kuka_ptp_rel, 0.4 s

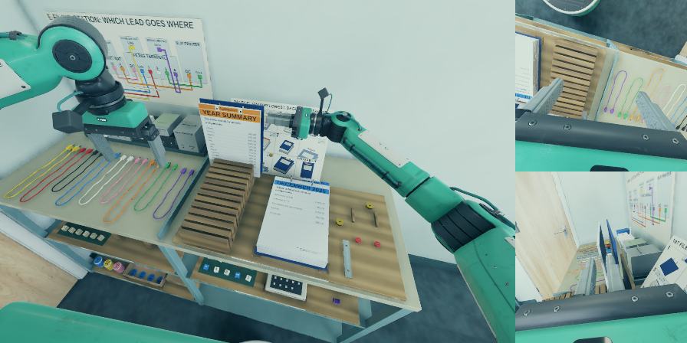R joints 65 21 -63 70 -36 43 -78, 728 67 327, 9 100 0, 100 -9 -3, 16. L joints 115 69 -94 125 109 -101 57, 435 325 379, 0 0 -100, 0 100 0, 110. Torso joints 705. Base. Camera 136 15 679, 70 11 -70, 16 -99 0

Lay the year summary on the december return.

R: PTP_REL {A1 0.00, A2 -0.83, A3 0.17, A4 -0.40, A5 -0.51, A6 -0.21, A7 -1.21}
